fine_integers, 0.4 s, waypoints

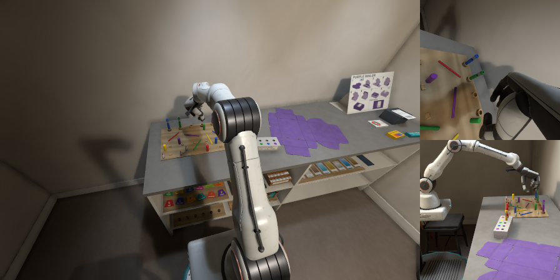R 844 18 934, 17 -30 -94, 86 50 -1, 19, tips 24 38 154, 24 95 156, 9 62 105, -14 57 94, -30 56 85. Base. Camera 23 137 1519, 70 -17 -69, -24 -97 0
84385,1845,93422,14093,24521,-2566,1927,2428,3806,15421,2399,9533,15617,873,6192,10508,-1428,5687,9370,-3018,5588,8474,0,0,0

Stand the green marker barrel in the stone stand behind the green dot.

91965,13483,91702,14112,24543,-2640,1923,2434,3813,15421,2392,9522,15607,917,6204,10531,-1435,5691,9389,-2975,5590,8473,0,-1,0
